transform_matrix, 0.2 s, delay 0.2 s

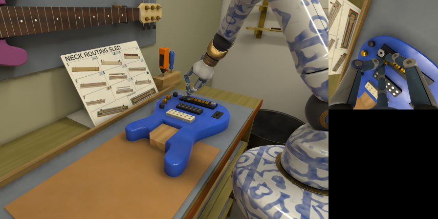R 529 -241 109, 47 0 -88, -88 -2 -47, 11, tips 0 -8 143, 16 5 146, -15 3 146. Base. Camera 139 558 459, 49 -75 -45, -83 -56 3
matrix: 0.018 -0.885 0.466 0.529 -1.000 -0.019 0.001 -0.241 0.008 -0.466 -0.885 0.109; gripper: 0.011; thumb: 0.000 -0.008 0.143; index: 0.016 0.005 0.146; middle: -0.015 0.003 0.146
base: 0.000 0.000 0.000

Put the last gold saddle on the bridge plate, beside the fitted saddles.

matrix: 0.018 -0.884 0.466 0.529 -1.000 -0.019 0.002 -0.242 0.007 -0.466 -0.885 0.099; gripper: 0.000; index: 0.004 0.002 0.141; middle: -0.003 0.001 0.140
